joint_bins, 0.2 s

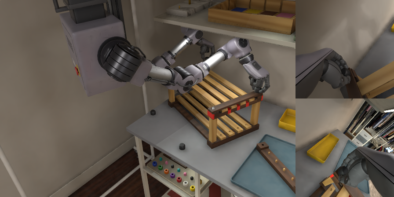R joints 48 -18 53 -49 -93 74, 659 -191 232, 0 0 -100, 37 -93 0, 22, tips 15 29 124, 22 66 125, 5 66 125, -11 40 61, -27 37 56. L joints 36 -10 84 -11 -84 3, 651 203 232, 0 -1 -100, -100 -4 0, 21, tips 14 -31 124, 22 -65 125, 5 -68 125, -11 -40 63, -27 -38 56. Torso joints 688. Base. Camera -177 -1013 924, 29 79 -54, 91 -40 -11

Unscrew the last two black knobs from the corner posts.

106 130 175 154 155 36 18 128 132 127 128 127 128 128 127 128 128 128 127 128 128 127 134 114 103 66 127 210 15 128 125 127 127 130 128 128 130 127 128 128 127 128 128 127 128 128 128 128
